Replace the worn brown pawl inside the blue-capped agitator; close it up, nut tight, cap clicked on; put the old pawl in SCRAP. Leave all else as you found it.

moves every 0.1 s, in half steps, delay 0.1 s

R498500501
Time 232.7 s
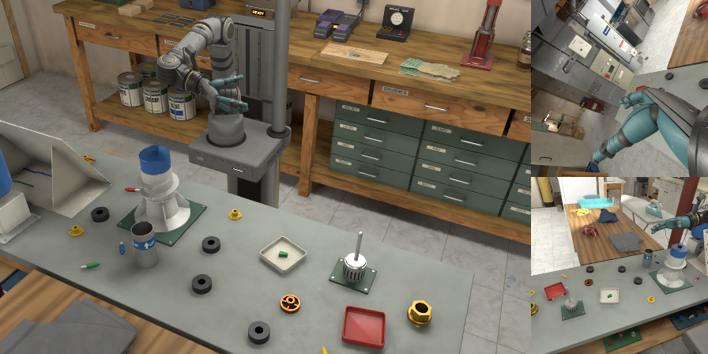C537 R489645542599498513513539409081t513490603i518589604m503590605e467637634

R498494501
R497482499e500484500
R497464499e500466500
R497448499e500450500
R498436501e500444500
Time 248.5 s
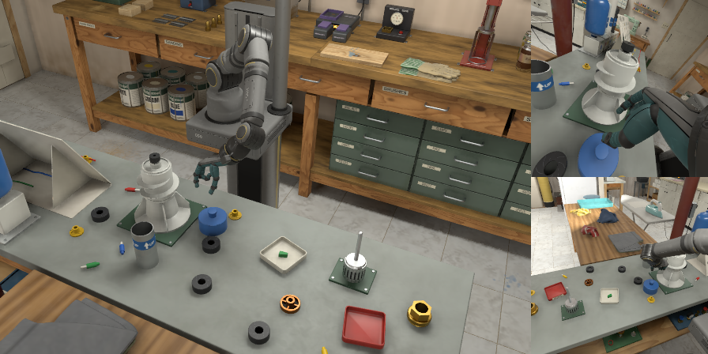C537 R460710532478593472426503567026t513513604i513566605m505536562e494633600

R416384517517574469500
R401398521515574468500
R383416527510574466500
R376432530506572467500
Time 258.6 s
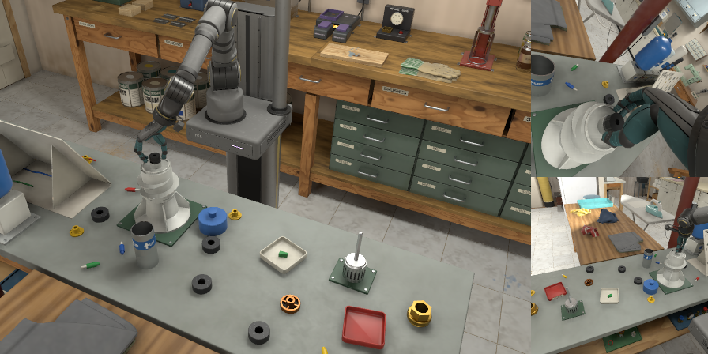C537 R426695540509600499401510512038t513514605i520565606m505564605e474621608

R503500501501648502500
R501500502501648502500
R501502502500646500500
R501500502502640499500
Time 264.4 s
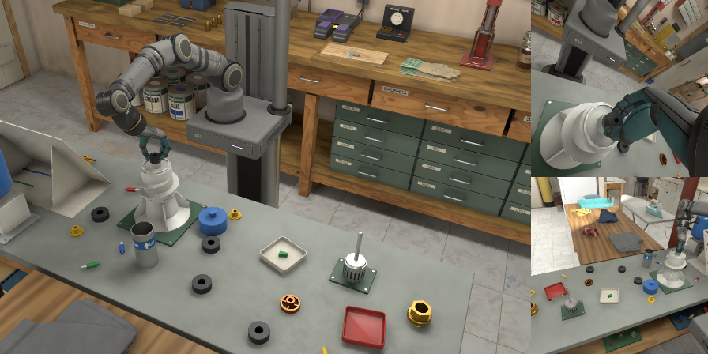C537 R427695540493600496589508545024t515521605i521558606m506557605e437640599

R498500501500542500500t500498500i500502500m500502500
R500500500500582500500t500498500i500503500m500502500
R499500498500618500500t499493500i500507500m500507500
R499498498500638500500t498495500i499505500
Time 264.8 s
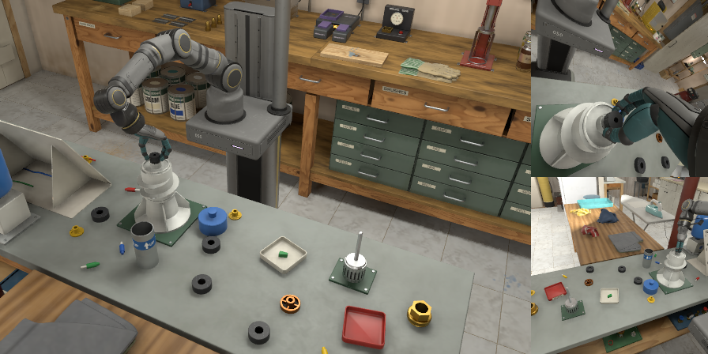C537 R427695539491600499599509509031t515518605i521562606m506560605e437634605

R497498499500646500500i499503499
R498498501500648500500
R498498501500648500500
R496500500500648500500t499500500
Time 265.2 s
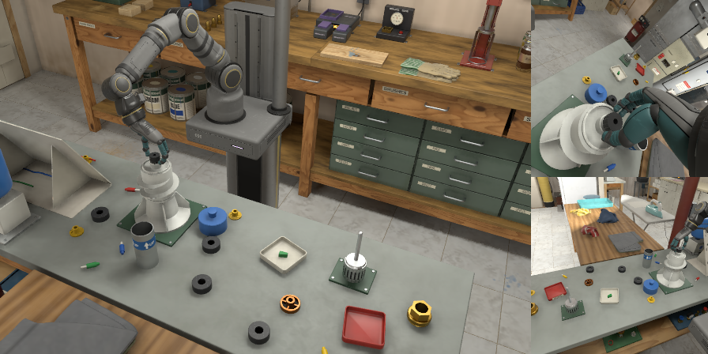C537 R427695539493600507573510432038t513514605i520565605m506565605e445622617

R496500500498646501500
R496500500498648501500
R498498501498642501500
R497498499496630500500e568484517
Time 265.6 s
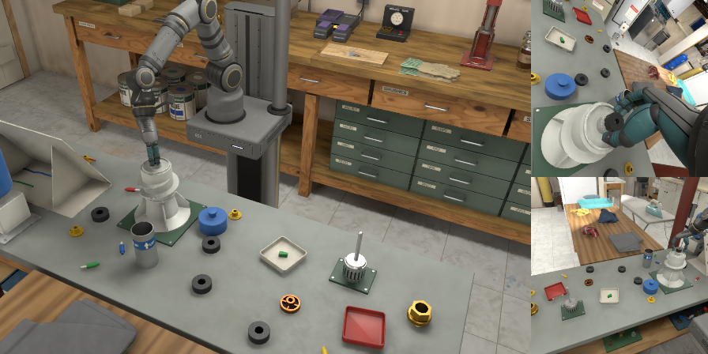C537 R427695540500599511498511401038t513514605i520565605m506565605e458615625

R498496496496620500500
R498498496498616501500e552498489
R497498499498618501500
R497498499501622502500
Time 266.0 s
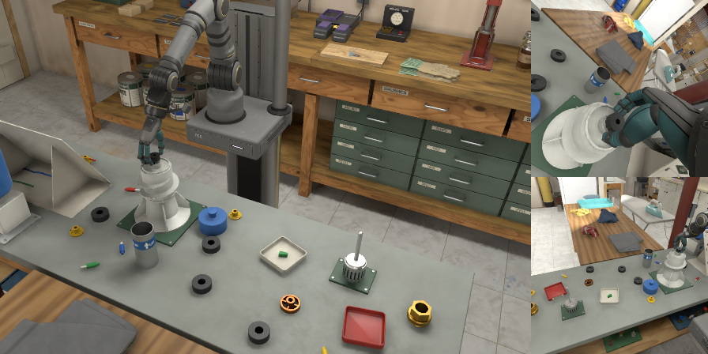C537 R427695540507599507436510424038t513514605i520565605m506565605e467614624

R496496500502632504500
R493496499502642504500e540528423
R494498500502648504500
R498498501502648504500
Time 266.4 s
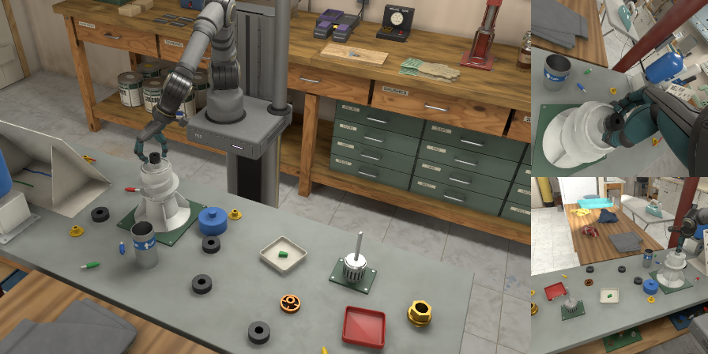C537 R427695540510599501401510491038t513514605i520565605m506565605e472618614

R501498502501648502500
R501500502501648502500
R501500502501648502500
R503502501502646499500
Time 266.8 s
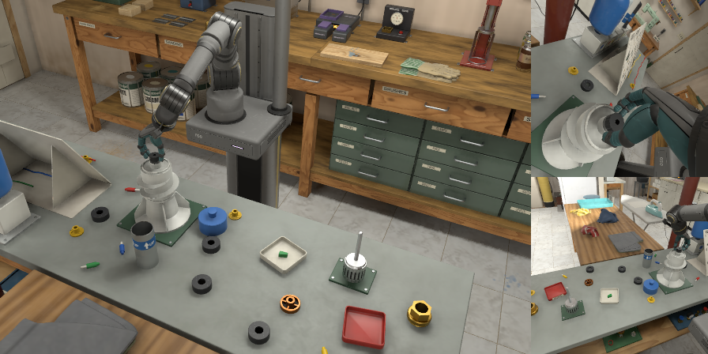C537 R427694540506600493428509569038t513514605i520565605m506565605e474629598

R503500501502646499500
R501500502502624499500
R499500503502582499500
hold
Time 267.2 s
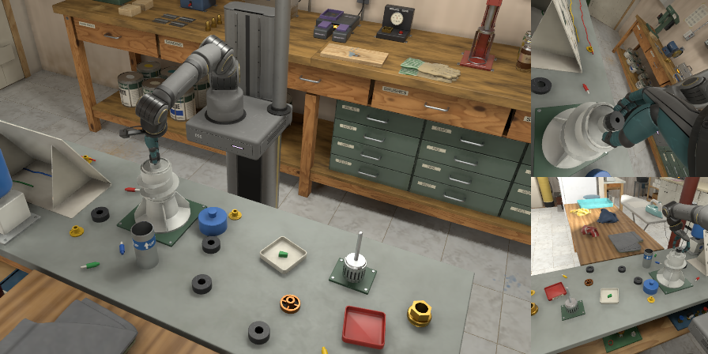C537 R427695540500600491492509599038t513514605i520565605m506565605e467640588

hold
hold
hold
Rt500503500i500498500m500497500
Rt500505500i500495500m500495500
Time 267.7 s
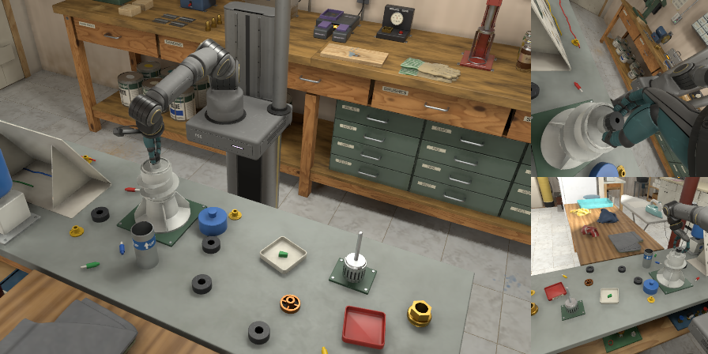C537 R427695540500600492497508600037t513514605i520565605m506564605e466641587

Rt500505500m500495500
Rt500505500i500496500m500495500
Rt500505500i500496500m500495500
Rt500505500i500496500m500499500
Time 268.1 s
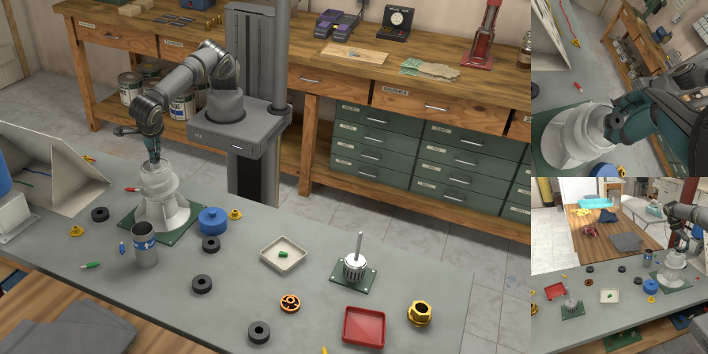C537 R427695540500600492497508600026t513520605i520559605m506559606e466641587

Rt500505499i500496500
Ri499499500m500496499
Rt501511497i499495499m499492498
Rt501515496i499493498m499490497
R499500498500494500500
R499498498500458500500t501515495i499492498m500490496
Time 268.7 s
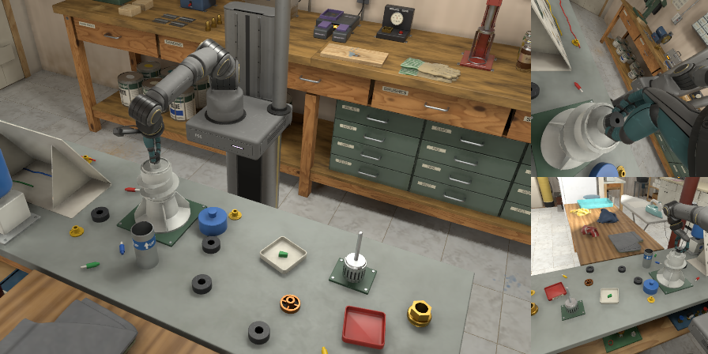C537 R427695540500600492496508600022t513523604i520557605m505558606e466641587

R497498499497410499500t501516495
R497498499497372499500t501517495i499491498m500489496
R497498499500354500500t501519494i499490498m500488496
R497498499501350502500t501520493i498490497m500487495
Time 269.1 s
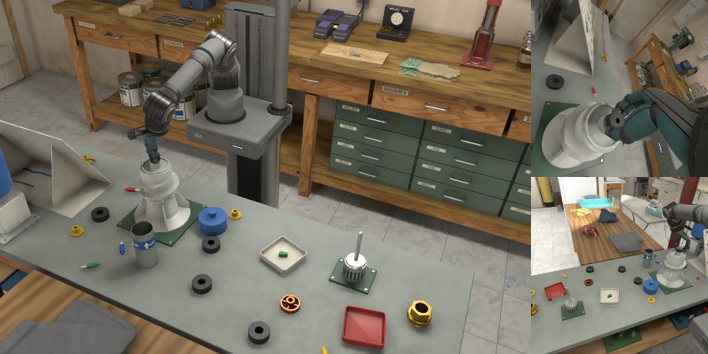C537 R427695540506600492442510581021t513523604i520557605m505558605e473632594

R497498497501348502500
R497498497500348500500
R498498496500348500500m499488496
R498498496498350501500
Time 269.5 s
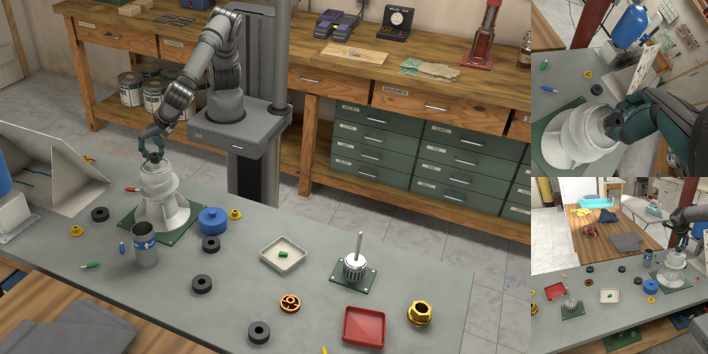C537 R427695540509600500401509508021t513522604i519556605m505556605e474620610

R499498498498352501500
R499498498498360501500
R499498498498370501500
R498498496498380501500e461492536
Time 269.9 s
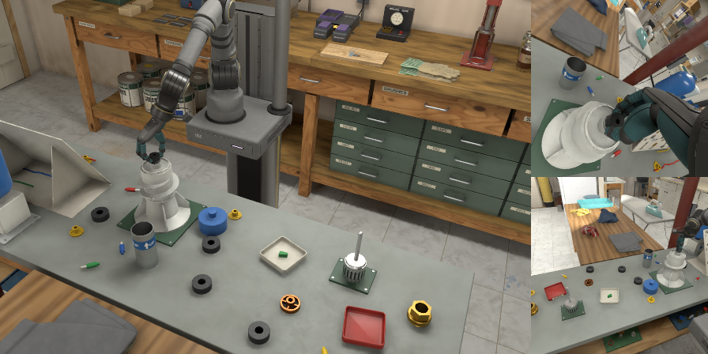C537 R427695540507600506426510433021t513523604i519556605m504556605e468614623

R498498496498386501500
R498498496498386501500e452504509
R498498496498380501500
R498498496498370501500t500522493i500492498m501490496
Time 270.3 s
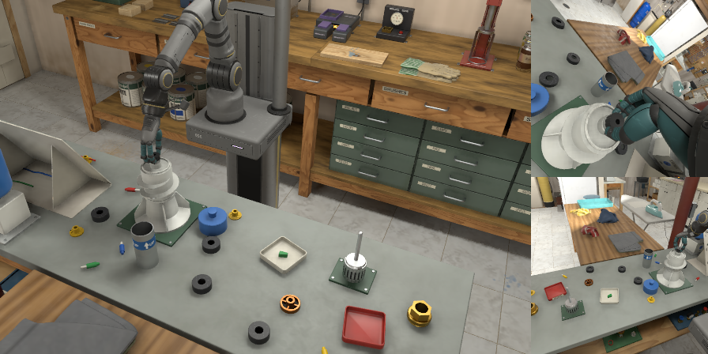C537 R427695540501600509482510402021t514522604i519556605m504556605e461615626

R498498496497360499500e424526468
R500498496499352498500
R501498497499350498500
R501498497499348498500t498522492
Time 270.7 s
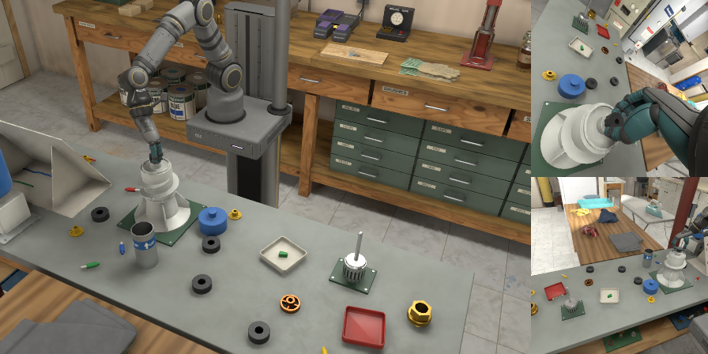C537 R427694540494600507558510419021t514521605i520555605m506556605e449620619

R499498498499348498500
R499498498501348497500
R499498498502348499500
R499498498502348499500
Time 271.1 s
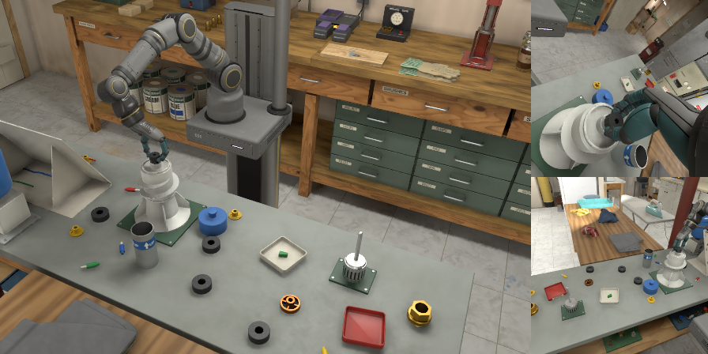C537 R427694540491600500599509492021t514522604i521556605m506556605e438631608

R499498498502374499500
R499498498503422501500
R502498499503464501500
hold
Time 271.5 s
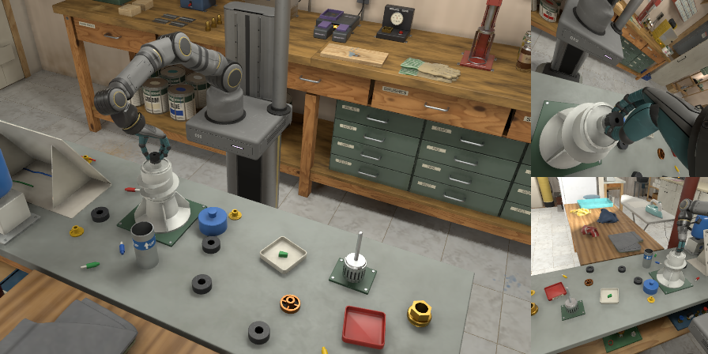C537 R427694540493600495589508545021t514523604i521557605m506557606e437640599

hold
hold
R501498497501502502500t498516495i498493498m499491497
R501498497501504502500t499505499i499498499m500497499
R501498497501512502500t500499500i500501500m500501500
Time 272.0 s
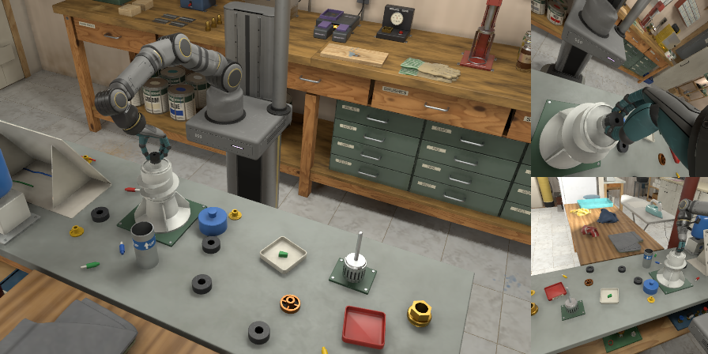C537 R427694540493600495589508546022t514523604i521557605m506558606e437640599

R501500497501524502500t500499500i500501500m500501500
R502500499503562501500t500498500i500501500m500502500
R500500500503600501500t499498500i500502500m500502500
R500500500503630501500t499494500i500505500m500505500
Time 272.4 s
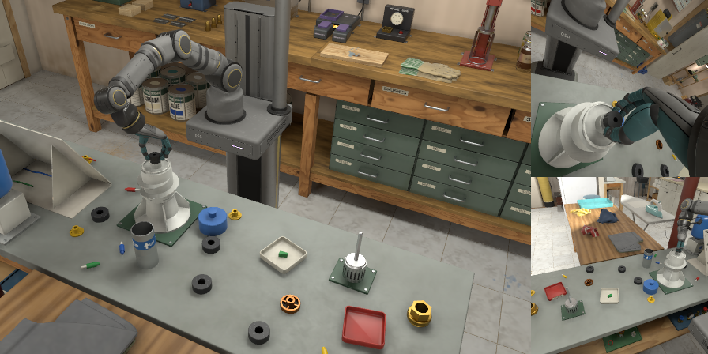C537 R427694539492600498598509519027t514520605i521560605m506560606e437636603

R498500501502644499500t499493500i499506500m500505500
R498500501502648499500t499495500i499503500m500504499
R497500499499648498500i499501500
R496500500500648500500
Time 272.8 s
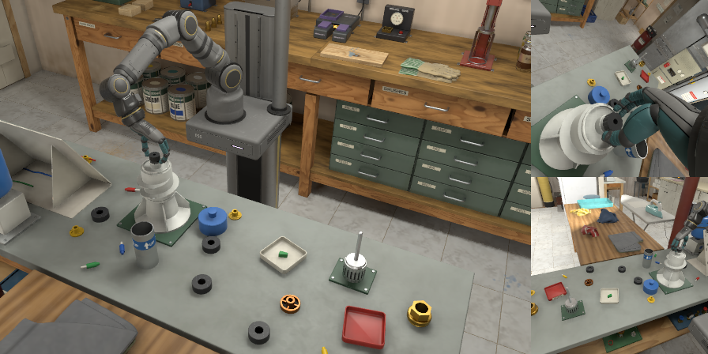C537 R427694539493600506580509441038t513514605i520565605m506565605e444624616

R496500500500648500500m499500500
R496500502500648500500
R496498502498646501500
R496498500498636501500e572478527
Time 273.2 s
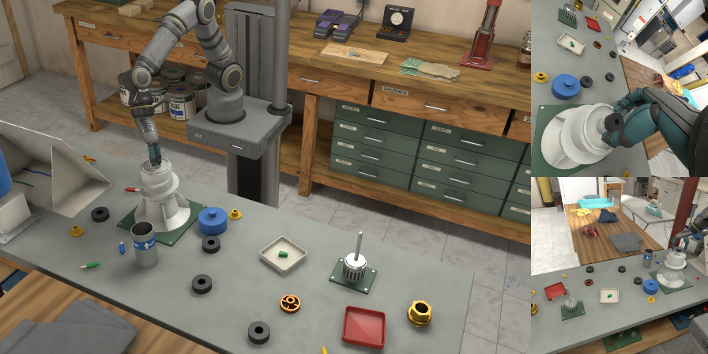C537 R427695540499599510508510401038t513514605i520565605m505565605e457616624

R497496497496626502500
R498496496496618502500e553494498
R498496496498616501500
R499498498498618501500e543506469
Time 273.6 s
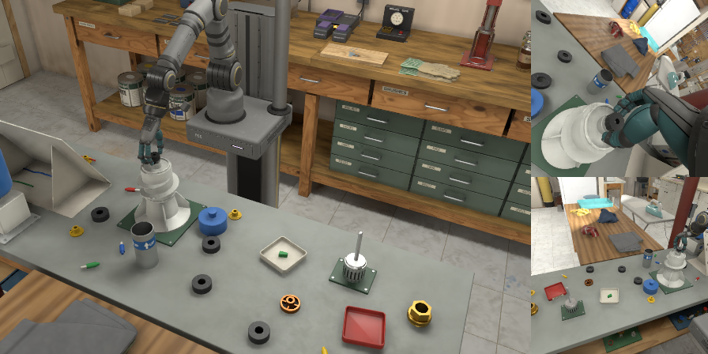C537 R427695540506600508443510419038t513514605i520565605m505565605e466614625

R495498498501628502500
R494498500502638504500
R494496500502644504500
R496498502502648504500
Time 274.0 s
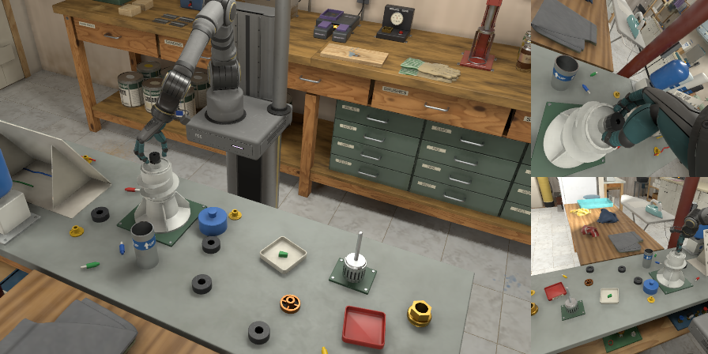C537 R427694540510599502403510480038t513514605i520565605m505565605e472617616

R498498501502648504500
R500500500501648502500
R503500501501648502500
R501500502502648499500
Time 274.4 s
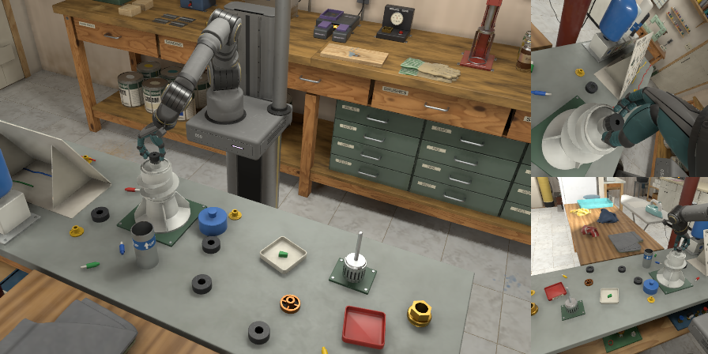C537 R427694540507600494421509560038t513514605i520565605m505565605e474627600

R501500502502648499500
R501500502502642499500
R501500502502604499500
hold
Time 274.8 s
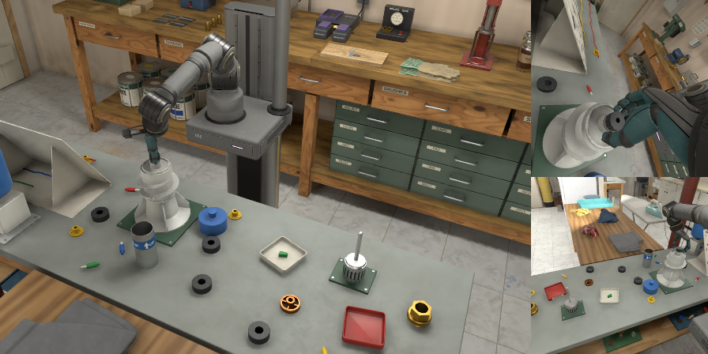C537 R427694539500600491488509599038t513514605i520565605m505565605e467640588

hold
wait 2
Rt499502500i500498500m500498500
Rt499505500i500495500m500495500
Ri500495500
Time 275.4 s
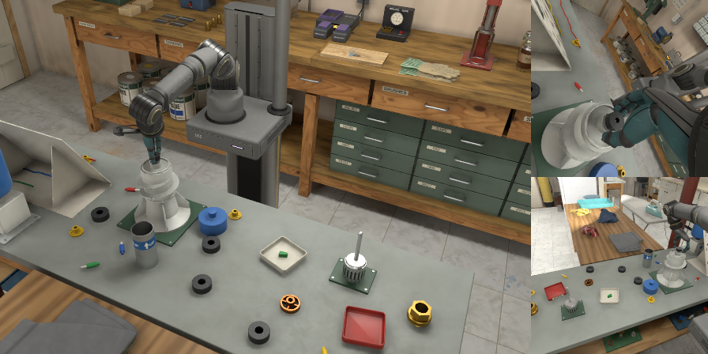C537 R427694540500600491497509600037t513515605i520564605m505564605e466641587

Rt500505500i500495500m500495500
Rt500504500i500495500m500495500
Rt500504500i500499500m500495500
Rt500504500m500501500
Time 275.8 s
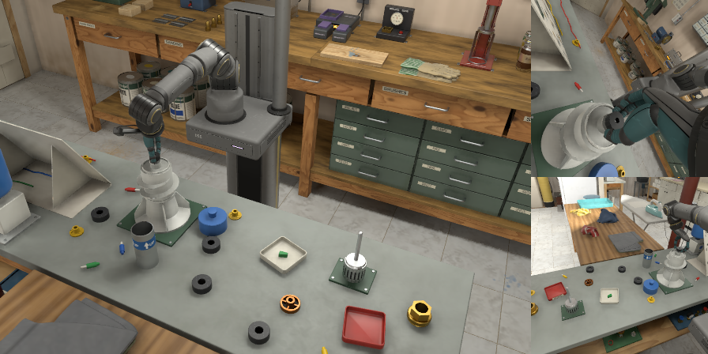C537 R427694540500600491497509600026t513520605i520559606m505559605e466641587

Rt500505500i500501500
Rt501506498i499495499m500495498
Rt501513496i499490498m500490497
R498500501500496500500t501514496i499489498m500489497
R498498501500458500500t501513496i499491498m500491497
R497498499497414499500t502514496
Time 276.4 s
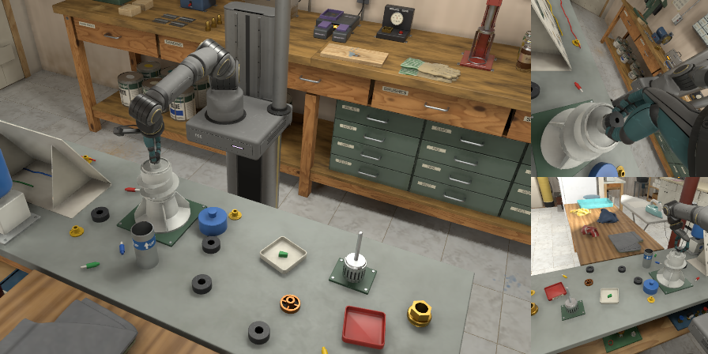C537 R427694540500600492495509600022t513523604i520558606m505557605e467640588

R497498499499376498500t502517495i498490497m500491497
R497498499500358500500t502518494i498489497m500490497
R497498497501352502500t502520493m500489496
R497498497498350501500m500490496
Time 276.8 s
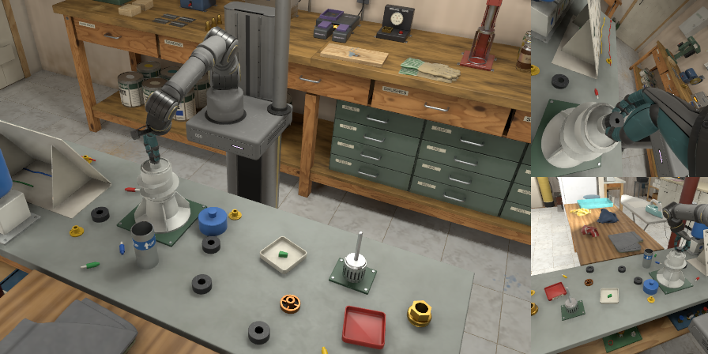C537 R427694540506600493435509575022t512523604i520557605m505557605e474629598

R497498497498350501500
R497496497500350500500
R498496496500350500500
R498498496498352501500
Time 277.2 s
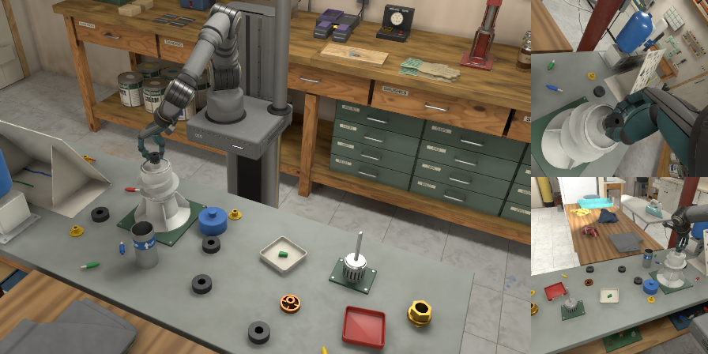C537 R427694540509600500400509501022t512522604i519557605m505556605e473618614

R500496496498360501500
R500496496498370501500
R500496496498378501500t503518494i499491497m500492497e464490539
R498496496498384501500t503519494i499490497m500491497
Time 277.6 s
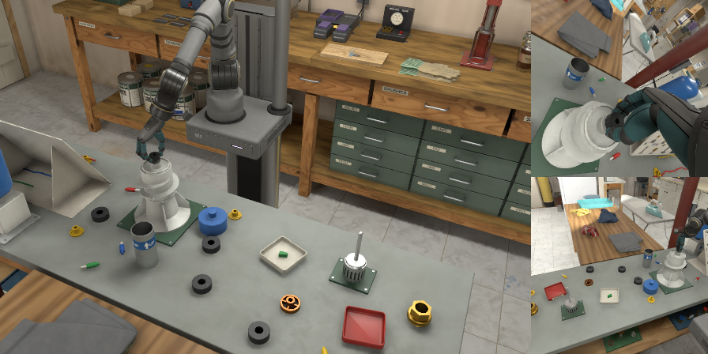C537 R427694540507599507430510429022t512522604i519557605m505556605e467614624

R498496496498384501500t503521493e453502511
R500496496498378501500t503519494i499491498
R500496496498366501500t503520493m500492497
R500496496497356499500t502521493i499490497
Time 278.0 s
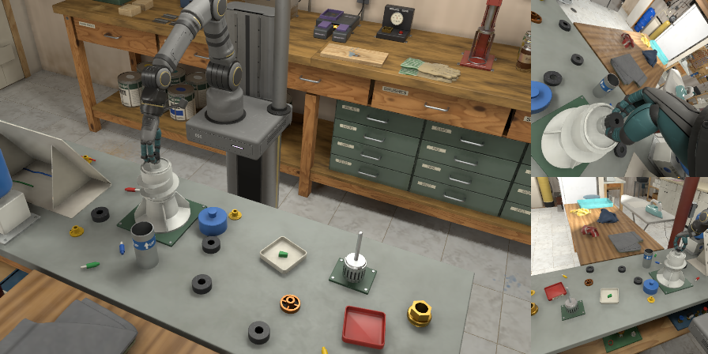C537 R427694540501599510489510401022t513522604i520557605m505556605e459615625

R503496497497350497500m500492497
R503496497497350497500e416548448
R502496499499354498500
R500494500499388498500
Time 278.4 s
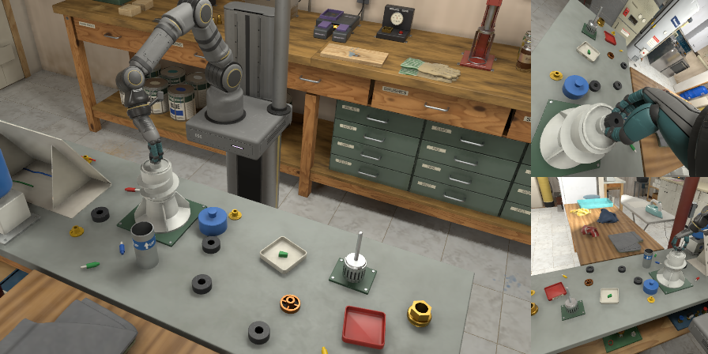C537 R427694540494600506566509425021t513522604i520556605m505555605e447622617

R500492500
R500492500
R500494500502492499500
hold
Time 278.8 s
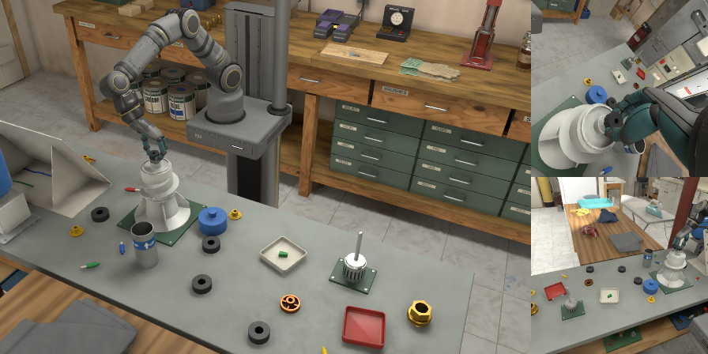C537 R427692540493600503589508455021t513522604i520556605m505555605e443625613

hold
hold
R504472498501502502500t500520494i499491498m500493498
R513446495501504502500t500518494i499492498m500494498
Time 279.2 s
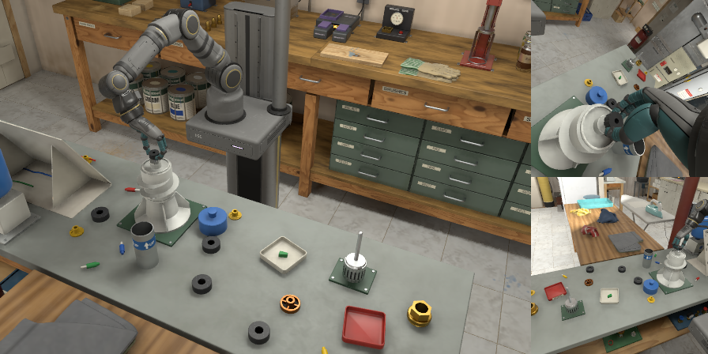C537 R427692540493600503589508456021t513522604i520556605m505555605e443625613

R543432478503514501500t500517495i499493498m500495498
R574440463502526499500t501510498i499495499m500496499
R598472449502538499500
R607508445500546500500t501509498i499495499
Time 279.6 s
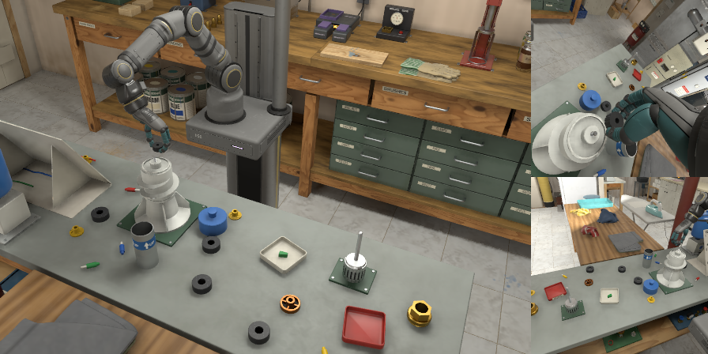C537 R434682535493600504585508448022t512522604i521557605m505557606e448622614

R602546447500548500500
R592574451500546500500
R584592457499544498500t502511497i499494498m500495498
R576602460499542498500t502512496i499493498m500494497
